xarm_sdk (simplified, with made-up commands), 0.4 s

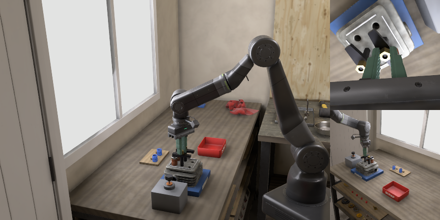R 438 323 163, 0 0 -100, -14 99 0, 15. Base. Camera -633 1105 785, 79 -52 -31, -56 -83 -4
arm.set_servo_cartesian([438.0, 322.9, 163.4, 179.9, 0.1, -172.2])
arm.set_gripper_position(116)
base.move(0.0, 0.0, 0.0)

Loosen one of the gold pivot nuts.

arm.set_servo_cartesian([438.7, 322.4, 163.8, 179.9, 0.0, -141.8])
arm.set_gripper_position(0)
base.move(0.1, 0.1, 0.0)
